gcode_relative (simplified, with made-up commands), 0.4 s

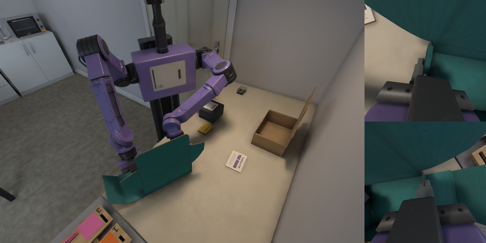R 568 -287 65, 48 7 -87, 15 -99 0, 2. L 531 -63 29, 47 13 -87, 15 -99 -6, 15. Base. Camera 976 -211 725, -70 22 -68, 35 93 -6

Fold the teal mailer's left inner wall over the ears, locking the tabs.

T1 G91 G1 X0.0 Y0.0 Z0.0 A0.0 B0.0 C0.0 S0.0
T2 G91 G1 X-0.4 Y-0.2 Z-0.5 A-0.2 B0.0 C0.0 S25.3
